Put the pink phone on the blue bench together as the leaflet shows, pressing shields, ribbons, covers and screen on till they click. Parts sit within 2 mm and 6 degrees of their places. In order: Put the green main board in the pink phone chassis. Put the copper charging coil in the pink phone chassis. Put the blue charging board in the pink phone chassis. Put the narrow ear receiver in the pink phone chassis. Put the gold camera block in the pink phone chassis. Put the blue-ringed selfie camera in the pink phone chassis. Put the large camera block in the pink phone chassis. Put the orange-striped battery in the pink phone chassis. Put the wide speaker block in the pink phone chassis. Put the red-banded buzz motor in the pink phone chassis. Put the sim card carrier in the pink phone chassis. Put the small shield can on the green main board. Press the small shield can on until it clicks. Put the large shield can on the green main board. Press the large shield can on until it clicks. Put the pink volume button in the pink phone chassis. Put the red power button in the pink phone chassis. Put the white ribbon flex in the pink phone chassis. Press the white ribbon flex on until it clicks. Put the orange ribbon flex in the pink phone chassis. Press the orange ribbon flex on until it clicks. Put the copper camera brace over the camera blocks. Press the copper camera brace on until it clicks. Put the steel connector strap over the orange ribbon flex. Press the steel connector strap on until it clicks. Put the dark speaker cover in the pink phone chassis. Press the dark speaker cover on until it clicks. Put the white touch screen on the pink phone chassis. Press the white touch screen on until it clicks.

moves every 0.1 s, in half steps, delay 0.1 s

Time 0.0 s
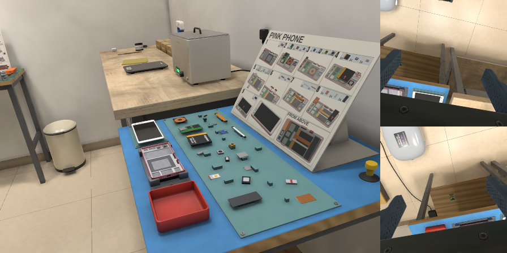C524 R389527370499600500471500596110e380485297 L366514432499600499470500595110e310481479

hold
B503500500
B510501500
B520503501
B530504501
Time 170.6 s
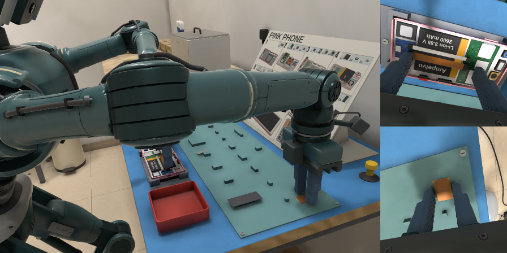C524 R548594371500600501526501404025e488525328 L475587412499600500465500594085e457522486

L489478578500482500500e473480574
L487478586500482500500
R500504500500496500500 L487480590500482500500
R500504500500490500500 L485484590500482500500
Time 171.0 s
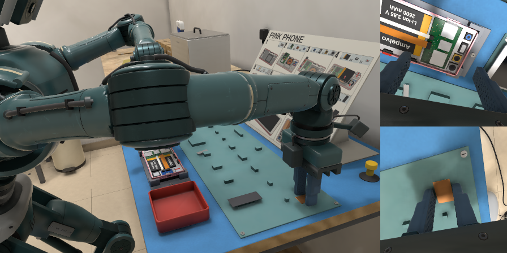C524 R548594371500600501526501404025e488526328 L473583427500600500454500589085e452519499

R502504496 L485488590500482502500
R502504492 L487490592500482502500
R504504484 L487492592500482500500e439496573
R508504478 L485494592500482500500
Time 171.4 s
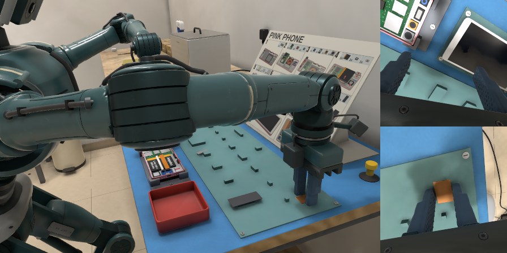C524 R548594371500600501531501405024e488526328 L470580447499600499442501582085e441518517

R508504476 L485496592500482500500
R508504478 L487496590502484500500
R506504478 L487498582502484500500
R506504478 L489500568500484502500
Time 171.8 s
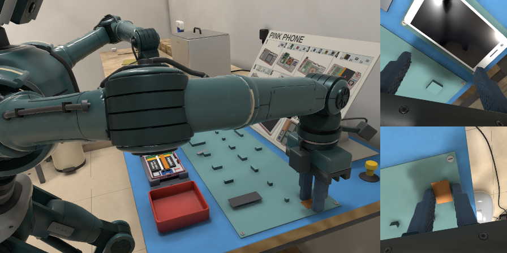C524 R550594366500600501531501405025e487526326 L467578470500600499431501572085e423521534

R508504478 L492500546500488502500
R508504478 L496500528502492500500
R504504484 L500500512
R502504492
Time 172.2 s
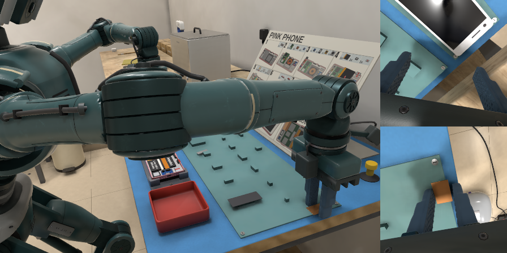C524 R551594362500600501530501405025e486527325 L465578479500600499425501567085e417522538

hold
hold
L500500500
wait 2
R500500502
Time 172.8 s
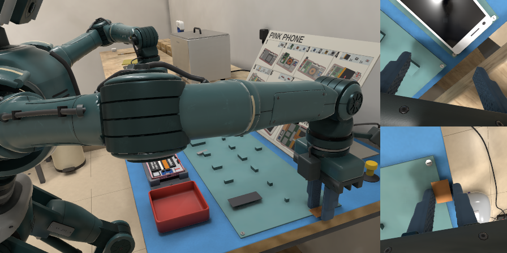C524 R551594361500600501531501405025e486527324 L465578479500600499425501566085e417522538

R500496502
R500486502
R500478502500500498516
R500472502
R500472500500498500500
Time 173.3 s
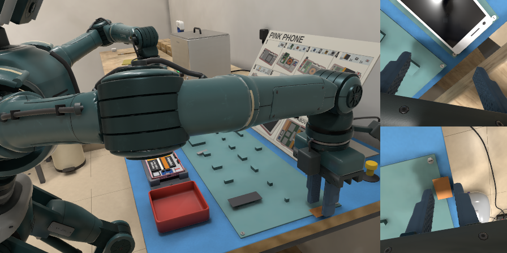C524 R551591361501600501531501405032e486526324 L465578479500600499425501566085e417522538

R500482500500488502500
R502492498500474500500
R502498496500454500500e500498500
R500500494500436500500
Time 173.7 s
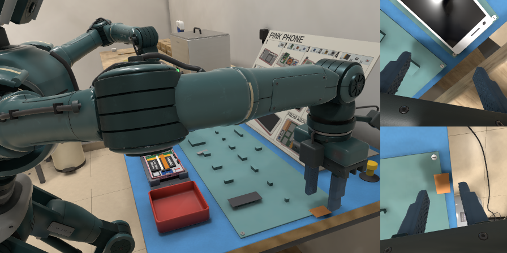C524 R551587361500600501544501410041e486525324 L465578479500600499425501566085e417522538

R502500494500428500500
R502500492498426502500
R502500494498426502500
R500502494500426500500
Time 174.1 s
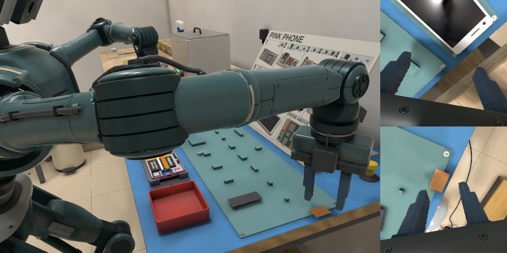C524 R552587359500600500584501446041e486525324 L465578479500600499425501566085e417522538

R500502492500426500500
R502502494500428502500e498500500
R502502496500430502500
R502500496500436500500
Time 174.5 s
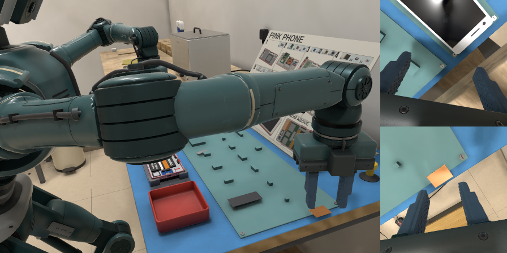C524 R552588358499600500600501499041e486526323 L465578479500600499425501566085e417522538

R500502496500452500500
R500502498500472500500
R500500498500486500500
hold
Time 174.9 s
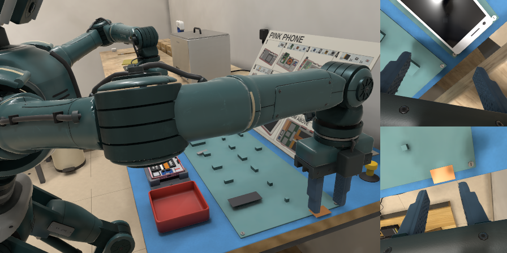C524 R552588357499600500595500530041e485527323 L465578479500600499425501566085e417522538

R500500500
hold
R500504500
R502514502
R504526502
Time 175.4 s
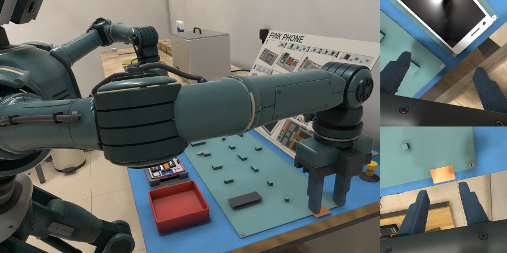C524 R552588357500600500595500531041e485527323 L465578479500600499425501566085e417522538

R504526502498500500500
R502520502
R500514502
R500512500
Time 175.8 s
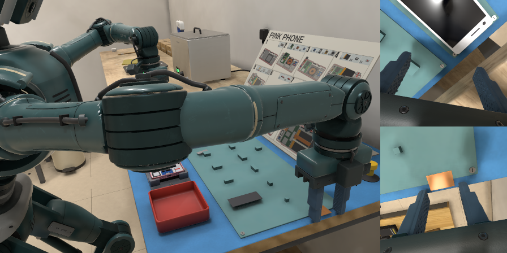C524 R553593358499600500595501530041e486529324 L465578479500600499425501566085e417522538

hold
hold
R500498500500500498497
hold
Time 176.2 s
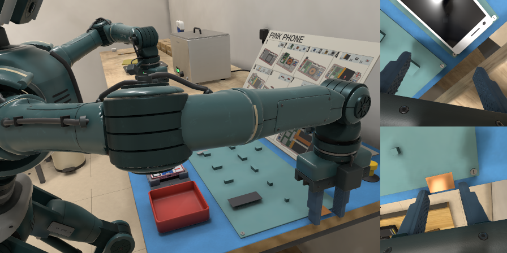C524 R553595358500600500595500530041e487530324 L465578479500600499425501566085e417522538

R500500500500500500497
hold
R500500500500500500497
R500500500
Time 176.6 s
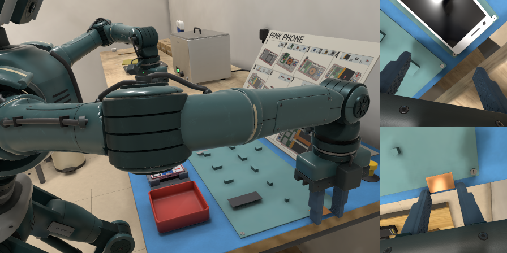C524 R553595358500600499595500531033e486530324 L465578479500600499425501566085e417522538

R500500500500500500497
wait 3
R500490500
R500478500
R500468500
R498468502
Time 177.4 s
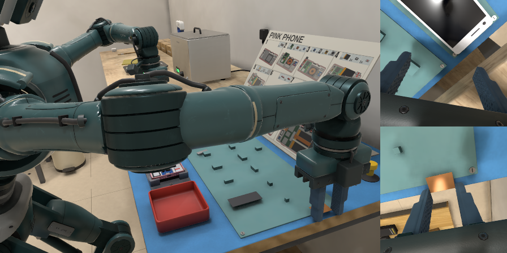C524 R553592358500600499595500531032e486529324 L465578479500600499425501566085e417522538

R484470514
R466474528
R448478545e484476484
R435480559e486478486
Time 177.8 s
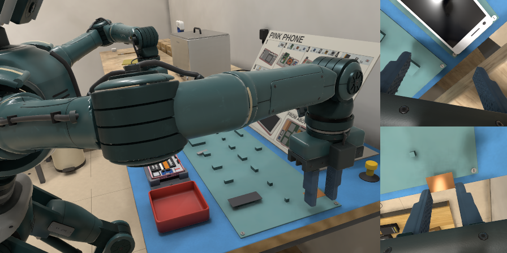C524 R549586361500600499595500531032e485526322 L465578479500600499425501566085e417522538

R427484565e490486490
R427490565e492488494
R425492565
R425494567
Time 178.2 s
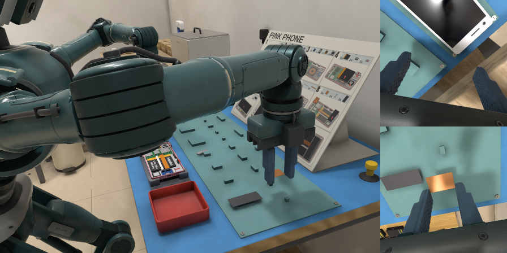C524 R533582374500600499595500531032e482522320 L465579479500600499425501566085e417522538

R425496569
R427500567
R427502565e510482526
R423502567
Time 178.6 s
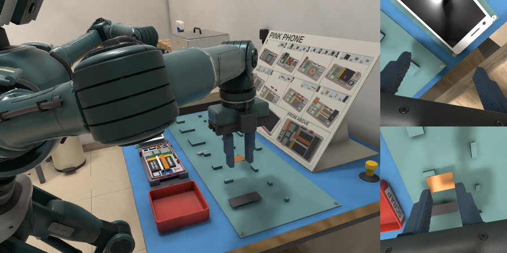C524 R516581389500600499595500530032e483520322 L465578479500600499425501566085e417522538

R425502567
R425504567
R425506567
R425508567e517482558
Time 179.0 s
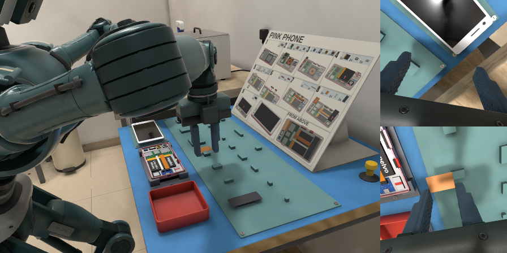C524 R499582403500600498595501530032e487516331 L465578479500600499425501566085e417522538

R423510567e515480566
R427512565e513482570
R435512557
R444512547
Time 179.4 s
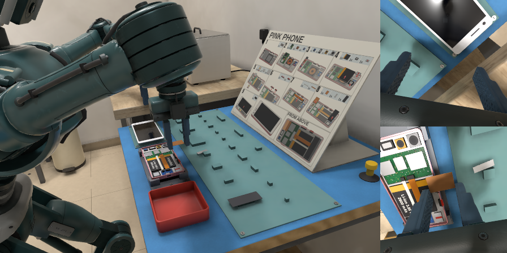C524 R483584418500600498595501530032e490512346 L465578479500600499425501566085e417522538

R462510532
R478508520
R490504508
R498500502502500500500
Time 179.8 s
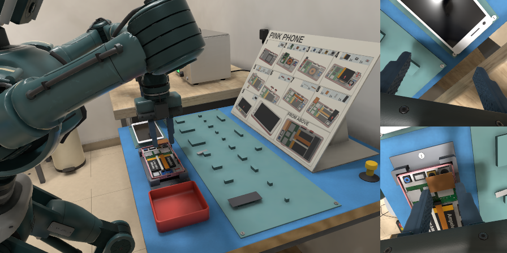C524 R474587425500600498595501530032e491511356 L465578479500600499425501566085e417522538

hold
hold
R500506500
R500512500
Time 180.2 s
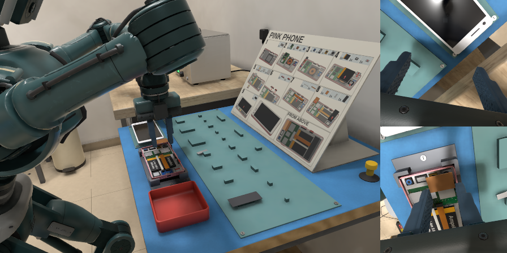C524 R474587425500600498595501530032e491511356 L465578479500600499425501567085e417522538

R502512500
R502510500
hold
R500504500
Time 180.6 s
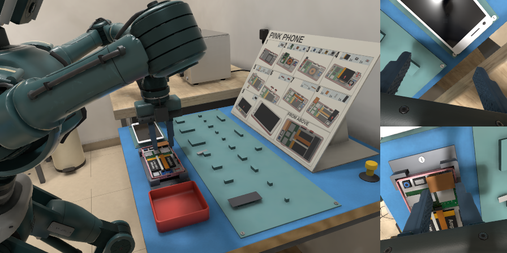C524 R474589425500600498595501530032e492513356 L465578479500600499425501566085e417522538

hold
hold
hold
R500500500500500502505
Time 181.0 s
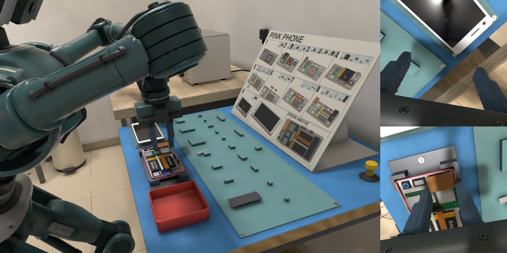C524 R474589425500600498595501530032e492513357 L465578479500600499425501566085e417522538

hold
hold
hold
R500498500
R500494500
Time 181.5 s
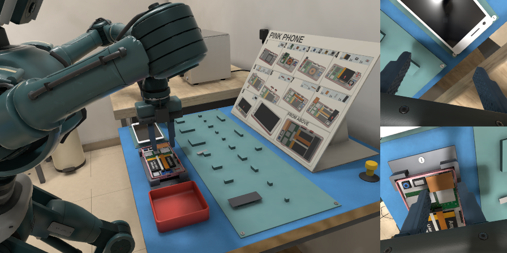C524 R474589425499600498595502530037e492513356 L465578479500600499425501566085e417522538

R500490500
R500486500
R500488498
hold
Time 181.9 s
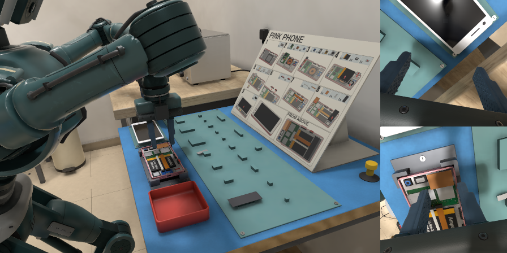C524 R474587425499600498595502530037e491512356 L465578479500600499425501566085e417522538

hold
hold
R500500502500498500463
hold
hold
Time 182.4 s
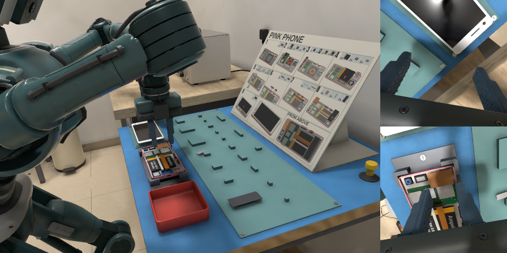C524 R474587425499600498595502531024e491512356 L465578479500600499425501566085e417522538

hold
hold
hold
hold
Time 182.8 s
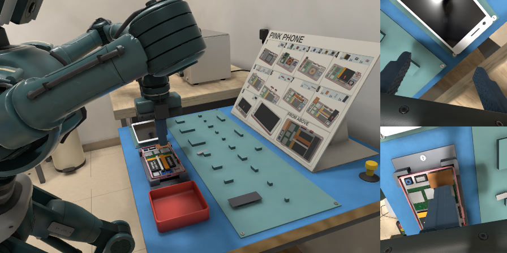C524 R474587425499600498595502531000e491512356 L465578479500600499425501566085e417522538

hold
R498500504
R494500514500502500500
R492504518
R494510514
